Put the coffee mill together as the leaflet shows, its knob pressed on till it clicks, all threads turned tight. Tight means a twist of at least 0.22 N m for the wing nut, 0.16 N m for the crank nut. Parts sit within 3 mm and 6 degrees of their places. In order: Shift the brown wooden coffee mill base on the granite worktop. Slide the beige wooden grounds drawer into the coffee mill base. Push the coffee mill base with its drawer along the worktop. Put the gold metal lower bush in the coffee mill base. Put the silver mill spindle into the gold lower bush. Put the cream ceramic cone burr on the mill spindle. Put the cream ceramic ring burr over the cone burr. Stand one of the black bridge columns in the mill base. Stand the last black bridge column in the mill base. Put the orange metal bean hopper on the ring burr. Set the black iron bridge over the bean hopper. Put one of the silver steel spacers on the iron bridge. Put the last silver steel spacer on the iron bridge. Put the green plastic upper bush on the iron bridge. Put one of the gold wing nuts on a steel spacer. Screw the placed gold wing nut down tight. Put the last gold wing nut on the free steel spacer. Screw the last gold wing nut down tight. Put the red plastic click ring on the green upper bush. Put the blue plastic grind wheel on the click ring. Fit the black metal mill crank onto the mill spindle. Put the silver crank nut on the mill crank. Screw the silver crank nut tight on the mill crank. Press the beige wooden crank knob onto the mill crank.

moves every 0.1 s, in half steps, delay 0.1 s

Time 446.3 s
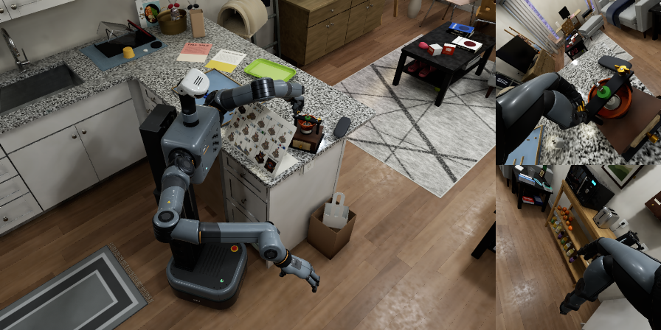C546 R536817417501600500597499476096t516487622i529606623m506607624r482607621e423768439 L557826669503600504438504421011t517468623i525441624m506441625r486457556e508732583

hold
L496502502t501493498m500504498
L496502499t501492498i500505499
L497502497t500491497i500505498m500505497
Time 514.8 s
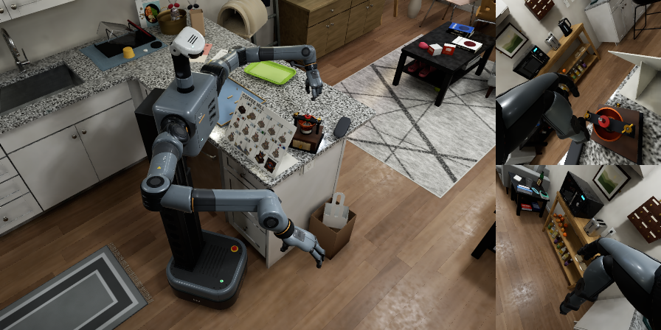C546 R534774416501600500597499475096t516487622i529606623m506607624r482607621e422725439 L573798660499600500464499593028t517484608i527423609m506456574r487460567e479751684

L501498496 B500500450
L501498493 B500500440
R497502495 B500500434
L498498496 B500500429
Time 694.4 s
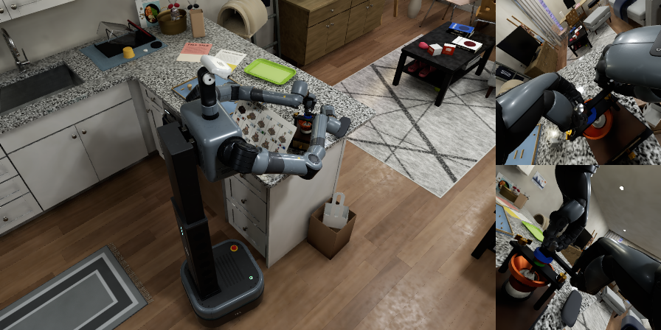C546 R590822652505582558506442581006t517533623i524556624m506555625r486543557e553785523 L571821660500600499445499416020t517474623i525437624m506437625r487460567e470788661

Lt500495500i500501500m500503499r500500499
Lt501485497i500505498m500508497r500500498
Lt502483496i499507498m500509497r500500497
Lt502482495i499509497m500510496r500500497
L500500500500506500500t502481494i499509497m500511495r500500497
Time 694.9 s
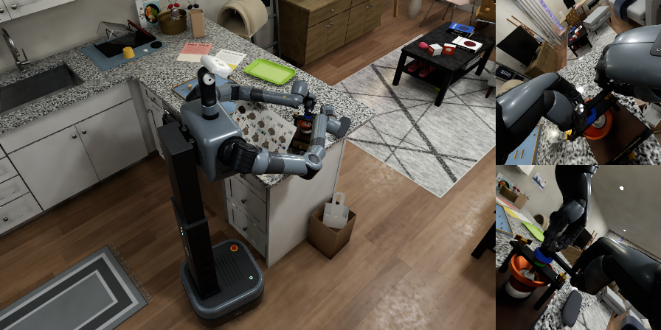C546 R590822652505582558506442581006t517533623i524556624m506555625r486543557e553785523 L571821660500600499445499416017t517471623i525438624m506438625r487460565e470788661

L500500500500544500500t502479493i499511496m500513495r500500497
L500500500500586500500r500500497
L499500502500606500500t501478492i499511496r500500497
L499500502500602500500t500475491i499514495m500513494r500500497e456468532
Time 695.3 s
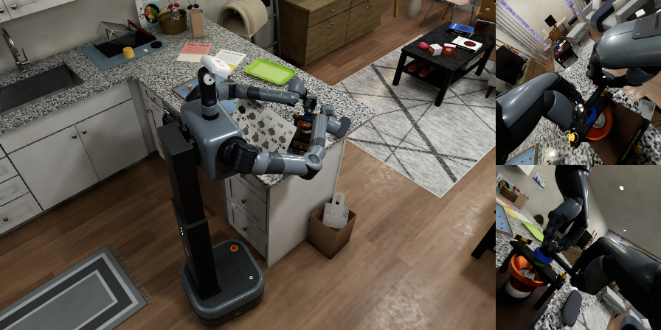C546 R590822651505582558506442581006t517533623i524556624m506555625r486543557e553785523 L571821660499600500421499439015t519471623i525438624m506440625r487460561e464787665

L501498498498562499500t500472489i499516494m500512494
L501498498498522499500t498473489i499517494r500499498
hold
Lm500510495r500499499
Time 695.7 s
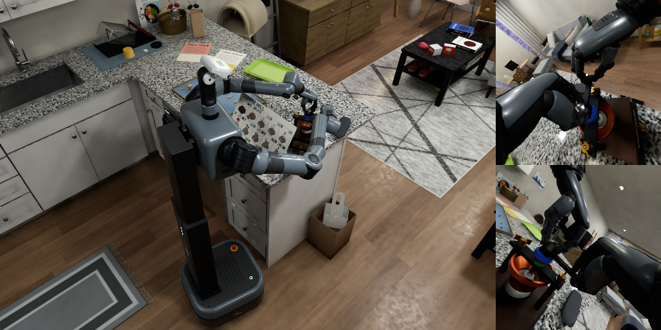C546 R590822652505582557506442581006t517533623i524556624m506555625r486543557e553785523 L571821661500600500402500482014t520470623i525437624m506443624r487460558e458782669

Lt498480493i499513496m500508496
Lt499493498i500505499m500503499
Lt500501500i500499500m500499500
Lt500501500i500499500
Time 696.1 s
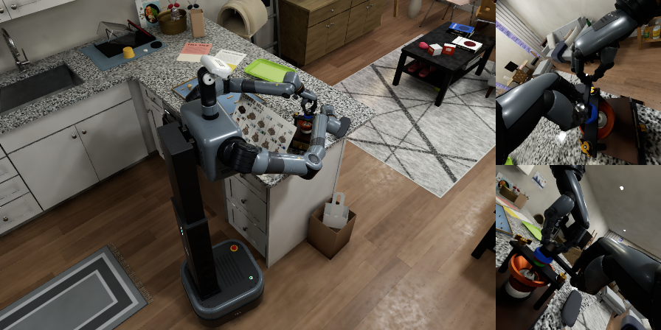C546 R590822652505582557506442581006t517533623i524556624m506555625r486543557e553785523 L571821661500600500402500483014t520470623i525436625m506443624r487459557e458782669

Lt500501500i500498500m500498500
Lt500502500i500498500m500498500
Lt500503500i500496500m500496500
L501498498t500503500i500498500m500496500
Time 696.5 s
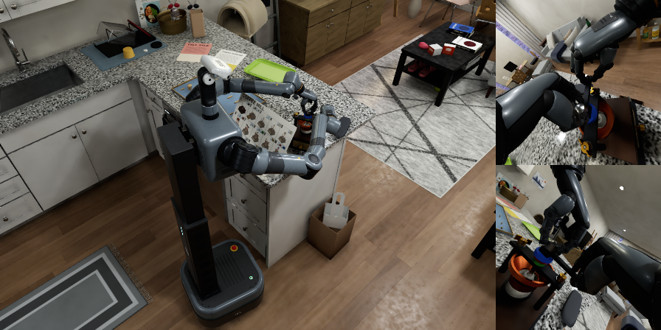C546 R590822652505582557506442581006t517533623i524556624m506555625r486543557e553785523 L571821661500600500401500483020t520474623i525434625m506440624r487459557e458782669

hold
Lt500499500
Lt499499500m500496500r500501504
Lt498499500r500501505
Lr500501506
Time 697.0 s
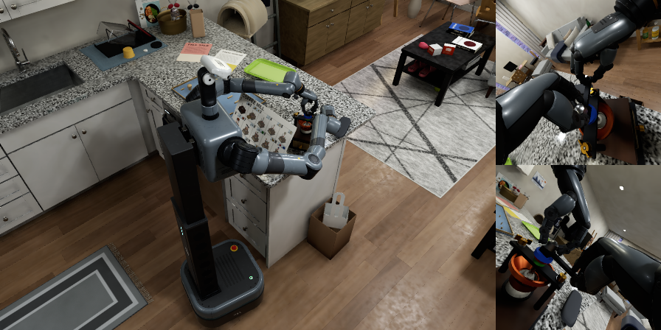C546 R590822652505582558506442581006t517533623i524556624m506555625r486543557e553785523 L571821660500600500401500483025t520475623i525432625m506435624r487459558e458782669

Lt498500500r500500505
Lm500499500r500500504
L500500500500494500500
L500500500499464502500
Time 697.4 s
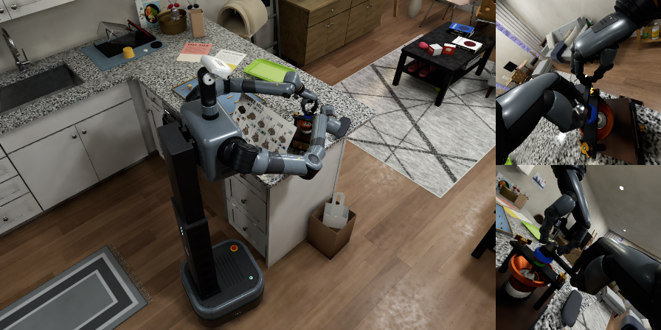C546 R590822652505582558506442581006t517533623i524556624m506555625r486543557e553785523 L571821660500600500401500483026t517475623i525432625m506432624r487460565e458782669

L498502499499432502500r500500501
L501500498500420500500
L501500498503416500500
L501500498503416500500
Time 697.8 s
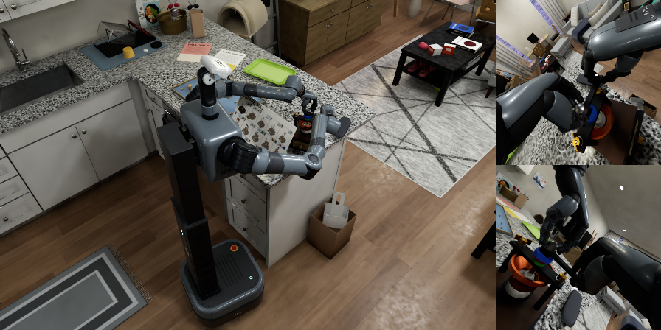C546 R590822652505582557506442581006t517533623i524556624m506555625r486543557e553785523 L571821660499600499417499444026t517475623i525432625m506432624r487460567e463786666

L501500498500422500500
L501500498500452500500
L501500498502482501500
hold
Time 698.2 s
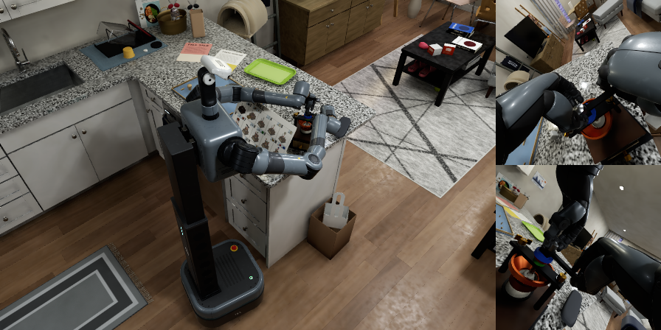C546 R590822652505582558506442581006t517533623i524556624m506555625r486543557e553785523 L572821660500600499456499410026t517475623i525432625m506432624r487460567e473789659

hold
hold
Lt500496500i499506500m500505500
hold
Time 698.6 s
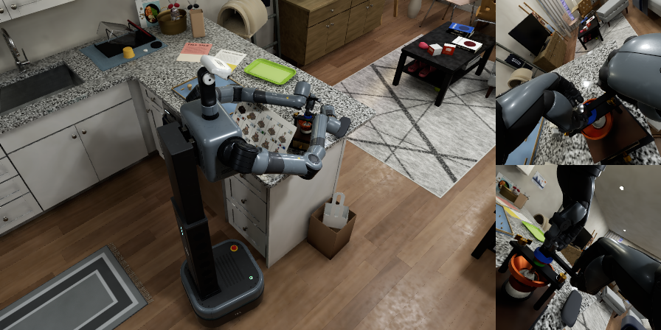C546 R590822652505582557506442581006t517533623i524556624m506555625r486543557e553785523 L571821660500600500458499409026t517475623i525432625m506432624r487460567e474789658

Lt500496500i499506500m500505500
Lt500501500i500502500m500505500
Lt500499500i500502499m500501500
Lt501488497i499507498m500504498r500500499
Lt502479493i499511496m500508496r500500497
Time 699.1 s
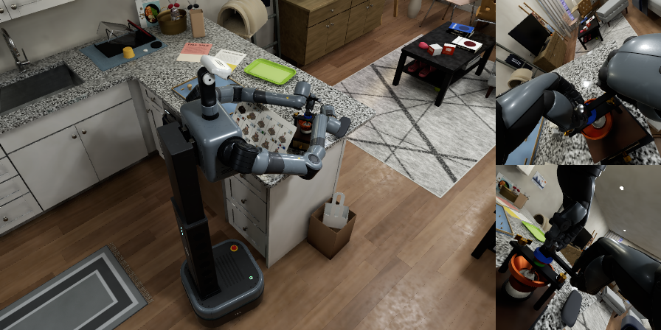C546 R590822652505582558506442581006t517533623i524556624m506555625r486543557e553785523 L572821660500600500458500409020t517474624i525437625m506437625r487460567e474789658

Lt502479493i499511496
L500498500500526500500i499512496m500509496r500500497e481490518
L500498500500568500500r500500497
L499498502498596499500t501479493m500509496r500500497
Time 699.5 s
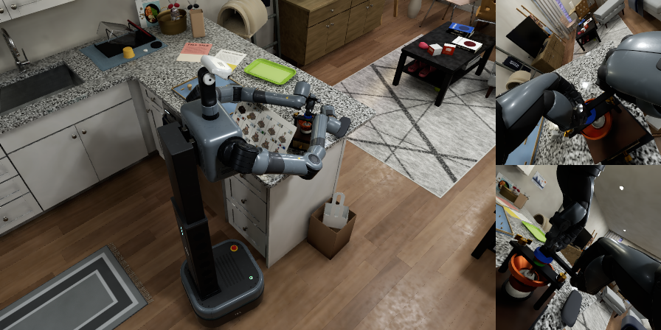C546 R590822652505582558506442581006t517533623i524556624m506555625r486543557e553785523 L572821660499600500451499413015t518470623i525439624m506438624r487460564e472788660

Rt499510497i500493497m500491495 L500498500498608499500t500476492i499513496m500510496r500500497
L499498502500584500500t499474491i499515495m500512495r500500497e456474529
L499496502498538499500t498475490m500515493
L500496500498510499500r500499498
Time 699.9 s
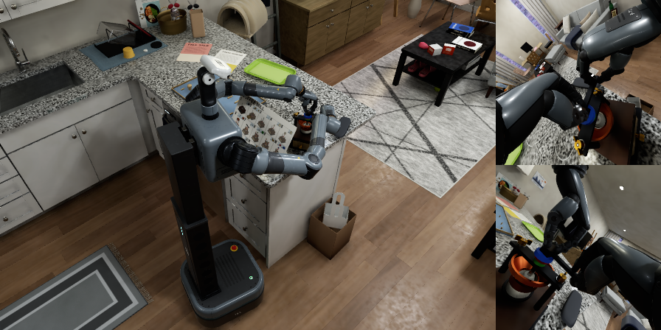C546 R590822652505582557506442581007t517533623i524557624m506555624r486543557e553785523 L571821660499600500406500465012t522467623i525441624m506437624r487460560e460784667

Lr500499498
Lt495477491
hold
Lt497483493i499510496m500512495r500499499
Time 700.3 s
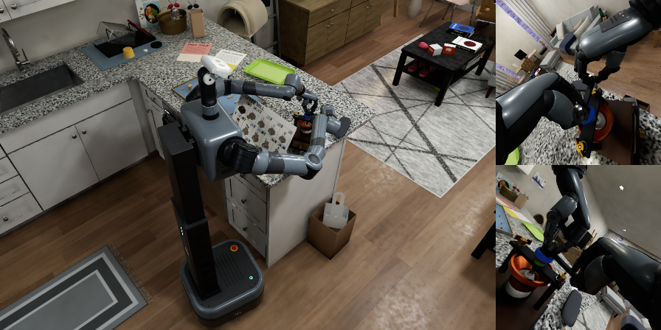C546 R590822652505582557506442581007t517533623i524557624m506555624r486543557e553785523 L572821660500600500405500469011t522467623i525441625m506437624r487459557e459783668

Lt498494498i500504499m500504498r500499500
L499498502t500501500i500499500m500499500r500500501
Li500499500r500501501
L499498502t499501500i500498500m500499500
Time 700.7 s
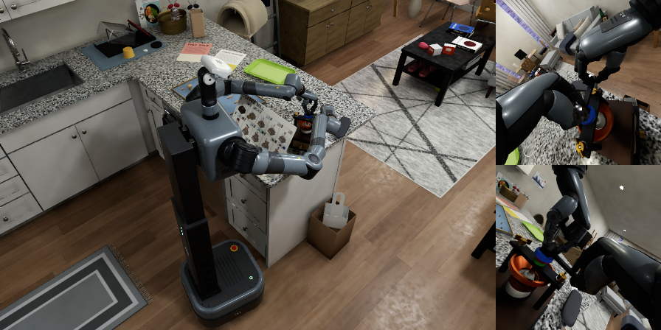C546 R590822652505582557506442581007t517533623i524557624m506555624r486543557e553785523 L572821660500600500405500469014t523468623i525440625m506436625r487458557e459783668

Lt499502500i500498500m500498500
Lt498504500i501494500m500496500r500500501
Lt496505500i501493500r500501505
Lt494505500i500495500m500499500r500501506
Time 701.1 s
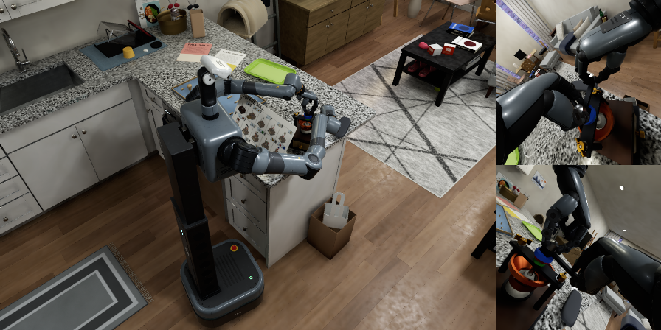C546 R590822652505582557506442581007t517533623i524557624m506555624r486543557e553785523 L572820660500600500405500469022t522472623i525435625m506432625r487459558e459783668

Lr500501506
Lt498500501r500500504
Li500501500
Lt500499500r500499502
